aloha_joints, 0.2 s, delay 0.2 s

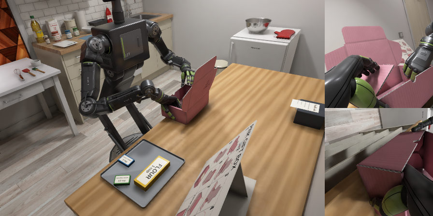R joints 29 37 -42 113 54 -66 -69, 465 -104 859, 61 -4 -79, -20 96 -19, 3, tips 17 31 124, 21 51 122, 6 47 126, -12 44 120, -27 49 109. L joints -8 37 -16 124 77 -22 -21, 404 87 937, 35 -71 -61, -67 26 -70, 88, tips 14 5 125, 21 -98 125, 4 -99 125, -13 -99 122, -27 -96 106. Torso joints 434. Base. Camera 1023 -828 1519, -56 62 -55, 78 63 -7
[-0.135, 0.643, -0.277, 2.166, 1.350, -0.375, -0.361, 0.92, 0.014, 0.005, 0.125, 0.021, -0.098, 0.125, 0.004, -0.099, 0.125, -0.013, -0.099, 0.122, -0.027, -0.096, 0.106, 0.512, 0.644, -0.725, 1.966, 0.940, -1.145, -1.197, 0.03, 0.017, 0.031, 0.124, 0.021, 0.051, 0.122, 0.006, 0.047, 0.126, -0.012, 0.044, 0.120, -0.027, 0.049, 0.109, 0.434, 0.000, 0.000, 0.000]

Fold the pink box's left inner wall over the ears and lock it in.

[0.085, 0.571, -0.331, 2.237, 0.856, -0.887, 0.070, 0.88, 0.013, 0.001, 0.125, 0.022, -0.098, 0.126, 0.004, -0.098, 0.125, -0.013, -0.099, 0.122, -0.027, -0.099, 0.105, 0.487, 0.644, -0.736, 1.945, 0.928, -1.112, -1.220, 0.00, 0.019, 0.062, 0.110, 0.020, 0.042, 0.119, 0.005, 0.037, 0.120, -0.012, 0.044, 0.120, -0.027, 0.049, 0.109, 0.434, 0.000, 0.000, 0.000]
